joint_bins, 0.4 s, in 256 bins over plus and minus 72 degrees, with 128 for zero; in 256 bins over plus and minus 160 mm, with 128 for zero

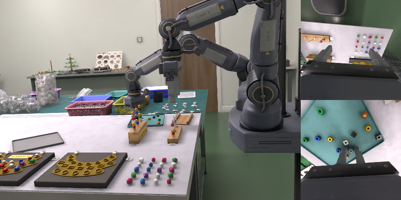R joints -25 68 -37 57 16 63 27, 627 -118 874, 0 0 -100, 45 89 0, 23. L joints -6 0 -14 105 -21 73 -2, 363 330 1079, 0 0 -100, 0 100 0, 110. Torso joints 525. Base. Camera 208 1390 1297, 22 -95 -21, -98 -20 -8

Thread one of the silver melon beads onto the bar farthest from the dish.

128 128 128 128 128 128 128 1 128 128 128 128 128 128 128 255 128 128 128 128
